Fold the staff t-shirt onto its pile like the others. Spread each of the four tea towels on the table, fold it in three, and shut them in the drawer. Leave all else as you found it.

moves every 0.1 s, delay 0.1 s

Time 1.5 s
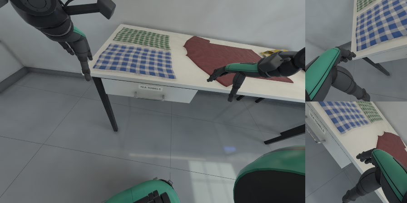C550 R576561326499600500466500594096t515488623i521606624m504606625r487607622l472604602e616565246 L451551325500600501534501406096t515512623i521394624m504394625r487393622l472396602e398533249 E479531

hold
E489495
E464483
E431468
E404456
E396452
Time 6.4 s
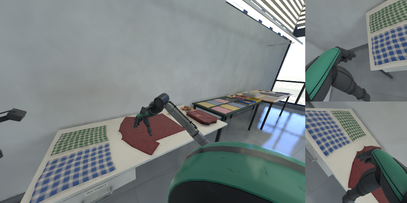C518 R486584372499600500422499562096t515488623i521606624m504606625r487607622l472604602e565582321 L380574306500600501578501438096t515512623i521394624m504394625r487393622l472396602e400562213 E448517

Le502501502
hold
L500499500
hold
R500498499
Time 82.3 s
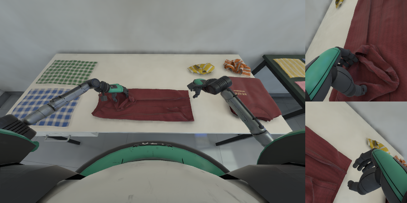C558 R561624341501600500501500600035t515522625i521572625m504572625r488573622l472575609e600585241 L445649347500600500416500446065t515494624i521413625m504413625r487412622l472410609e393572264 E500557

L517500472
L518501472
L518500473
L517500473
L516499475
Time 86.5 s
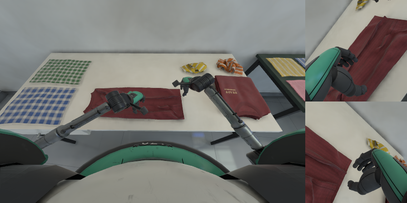C558 R545624345501600500501500600035t515522625i521572625m504572625r488573622l472575609e590590250 L479625319500600500461500408065t515494624i521413625m504413625r487412622l472410609e397582251 E500557

R483499503 B496482500
R483499503 B496483501
R484500504 B496483500
R483500504 B496483500
R483500503500499500500 B497483500
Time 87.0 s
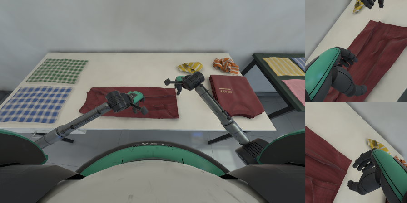C558 R535624347501600500501500600035t515522625i521572625m504572625r488573622l472575609e584592254 L480625319500600500461500408065t515494624i521413625m504413625r487412622l472410609e398582251 E500557

R485500503 B497484500
R486499504 B497485500
R486500503 B497486500
R486499502 B497487500
R487500502 B497488500
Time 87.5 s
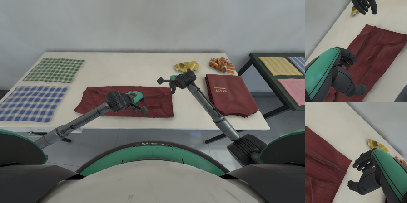C558 R527624348501600500500500600035t515522625i521572625m504572625r488573622l472575609e578593258 L479625319500600500461500408065t515494624i521413625m504413625r487412622l472410609e398582251 E500557

R489500503 B497489500
R490500502 B498490500
R491499502 B498491500
R492499502 B499492500
R494500501 B499494500
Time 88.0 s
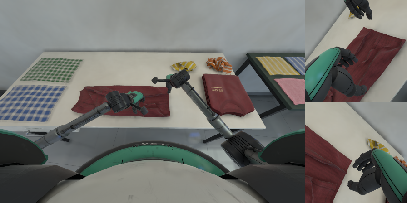C558 R522624350501600500500500600035t515522625i521572625m504572625r488573622l472575609e574593260 L479625319500600500461500408065t515494624i521413625m504413625r487412622l472410609e398582251 E500557

R496500501 B499495500
R497500501
hold
hold
hold
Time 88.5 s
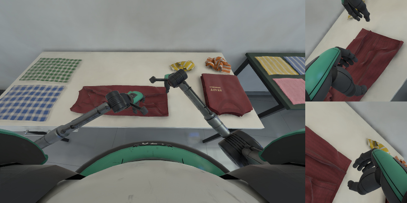C558 R520624350501600500500500600035t515522625i521572625m504572625r488573622l472575609e573594261 L479625319500600500461500408065t515494624i521413625m504413625r487412622l472410609e397582251 E500557

hold
hold
R500500502m500499500r500499500l500499500 L505500500t500498500i500501500m500501500r500501500
R500500505 L511500500500499500500t500492500i500507500m500507500r500506500l500506500
R500500511500499500500 L521500501t500487500i500512500m500512500r500512500l500511500
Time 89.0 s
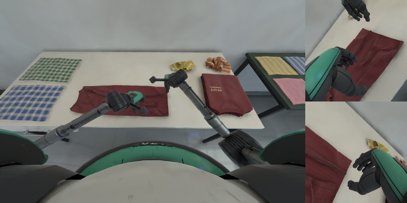C558 R520624351501600500500500600035t515522625i521572625m504572625r488572622l472574609e573593261 L481625319500600500461500408064t515493624i521413625m504413625r487413622l472411609e399584251 E500557

R500501516500498500500 L530501501500498500500t500488500i500512500m500512500r500512500l500511500
R500502519500497500500 L537503502500498500500t500498500i500501500m500501500r500506500
R500504520500497501500 L540504503500497500500t501487498i500506499m500503499r500505500l500505500
R500506520 L539506502500497500500t500498500i500504500m500504500
R500508519500498500500 L536508502500497500500t500497500
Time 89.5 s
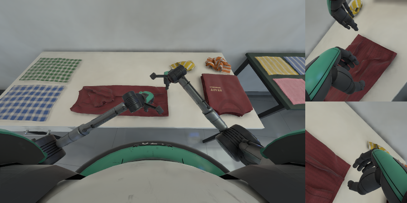C558 R520626359500600500496500600035t515522625i521572625m504571625r488572622l472574609e570591267 L497626320500600500465500406037t515477624i521426625m504424625r487426622l472424609e416592257 E500557

R499509517501497500500 L532509503500498500500t500496500i500502500m500501500l500501500
R500510516501497500500 L529510503500497500500t501482496i500509498m500504499
R500512514500497500500 L526511503500497500500t500501500i501500500m500501500
R500514514500497500500 L523513503501496500500i500498500
R500520512500497501500 L520519504501496500500t499511502i500495501e519502503
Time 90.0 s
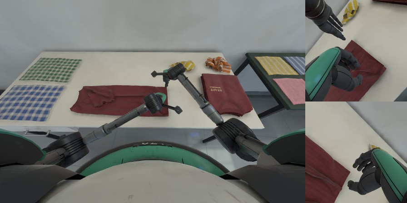C558 R520631367500600500491500600035t515522625i521572625m504571625r488572622l472574609e567589272 L512631322500600499470499405024t516470623i521432625m504430625r487428622l472426609e431595259 E500557

R500525511501497501500 L517525503500495500500
R500529509501498500500 L513528504500494500500
R500529508500498500500 L510527503500495499500
R500523505500498500500 L506521502501496499500
R501514503 L503513501
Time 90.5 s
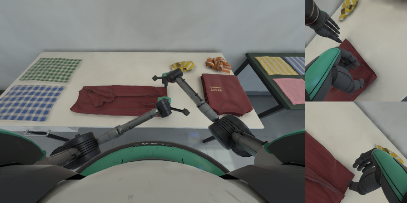C558 R520645372500600499486501599035t515522625i521572625m504571625r488572622l472574609e564588274 L520644324500600499478499402033t515477624i521428625m504429625r487428622l472426609e439596259 E500557

R500507501 L501506500500499500500
R500502500 L500502500
hold
hold
R500501499 L499501500
R500504499 L499504499
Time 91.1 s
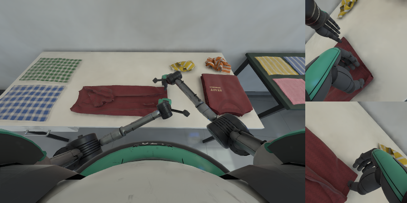C558 R520648373500600500486500599035t515522625i521572625m504571625r488572622l472574609e563588274 L520647324500600500479500402033t515477624i521428625m504429625r487428622l472426609e440597259 E500557

R499508497 L498508499
R499510496 L498510498
R499511495 L497511498
R499511496 L497511498
R499509497 L498509498
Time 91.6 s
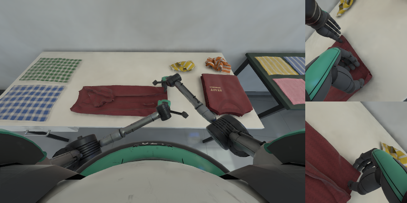C558 R519652371500600500486500599035t515522625i521572625m504571625r488572622l472574609e563589273 L519651323500600500479500402033t515477624i521428625m504429625r487428622l472426609e439597257 E500557

R499507498 L499506499
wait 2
Rt501500500
Lm501499500
Rt501503500i500498500m500498500r500497500l501497500 Lt500497500i500502500m500502500r500503500l500503500
Rt501505500i500495500m500495500r500495500l501495500 Lt500495500i500504500m500505500r500506500l500505500
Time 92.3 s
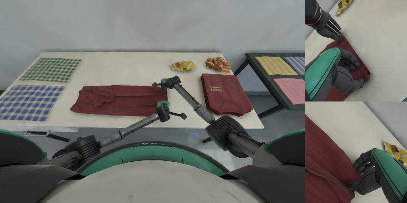C558 R519654370500600500485500599034t515523624i521572625m504571625r488572622l472574609e562589273 L519653323500600500479500402034t515478624i521428625m504429625r487428622l472426609e439597257 E500557

Rr500495500l500495500
Rt500505500i500495500m500495500r500495500l500495500 Lt500496500i500504500m500505500r500506500l500505500
Rt500505500i500495500m500495500r500495500l500495500 L499502499t500496500i500504500m500505500r500506500l500505500
Rt500505500i500495500m500495500r500495500l500495500 Lt500496500i500505500m500505500r500506500l500505500
Rt500506500i500495500m500495500r500495500l500495500 Lt500496500i500505500m500505500r500506500l500506500
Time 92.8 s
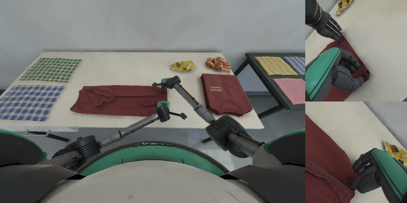C558 R519654370500600500485500599023t515527625i521566625m504564625r488564622l472566609e562589273 L519653323500600500479500402023t515472624i521433625m504435625r487436622l472433609e439597257 E500557

Rt500506500i500495500m500495500r500495500l500495500 Lt500496500i500505500m500505500r500506500l500506500
Rt500507499i500495500m500495500r500495500l500495500 Lt500496500i500505500m500505500r500506500l500506500
Rt500507499i500494500m500495500r500494500l500495500 Lt500496500i500506500m500506500r500506500l500506500
Rt500507499i500494500m500495500r500494500l500495500 Lt500495500i500506500m500506500r500506499l500506500
Rt500506500i500494500m500495500r500494500l500495500 Lt500495500i500507500m500506500r500506499l501506500
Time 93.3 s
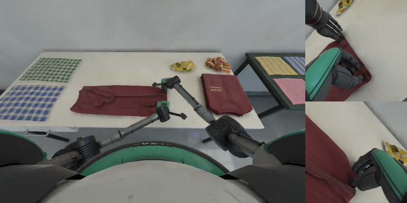C558 R519654370500600500486500599010t515533625i521558626m504557625r488556622l472558609e562589273 L519653323500600500479500402012t515466625i521438626m504441626r487445622l472442609e439597257 E500557

Rt500506500i500493500m500494500r500494500l500495500 Lt500494500i500507500m500506500r500506500l501506500
Rt500507500i500492499m500494500r500494500l501494500 Lt500494499i500508499m500506499l500505500
Rt500503499i500492498m500493499 Lt500493499m500507499
Rt501514496i499492497m501495497 Lt499493499i500504498m500507499
Rt503529489i498486494m501492495 Lt501484494i499511496m501505497
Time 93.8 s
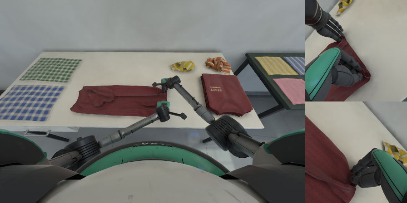C558 R519654371500600500486500599003t514533626i521551626m503551627r487547622l473550609e562589273 L519653323500600500479500402002t516463626i521444627m503449626r487453622l472451610e439597257 E500557

Rt505541482i498480491m501489494 Lt503470487i498518493m501508495
Rt506542480i498478490m501488494 Lt504461479i498523490m502511493
Lt504462480i498523490
Ri498476489
Rm503487493
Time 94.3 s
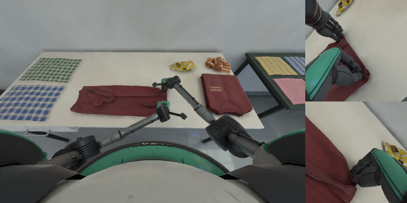C558 R519654371500600500486500599000t515538625i522552626m502551626r487547622l473549609e562589273 L519653323500600500479500402000t517461625i521447626m508449626r487453622l472451610e439597257 E500557

hold
hold
R501500500 L500500500
R501496500 L500496500
R500490501t505540480 L499490500
R499482502 L499483500
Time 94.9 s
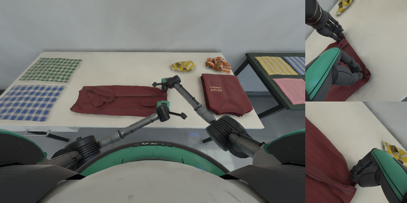C558 R519653370500600500486500599000t515538625i522552626m502550626r487547622l473549609e562589273 L519652323500600500479500402000t517461625i522447626m508449626r487453622l472451610e439597257 E500557

R497476503 L498477500e494498505
R496475502 L496475500
R493475501e504497505 L493475500
R492475501e506494507 L492476500
R491477501e507492509 L491477500
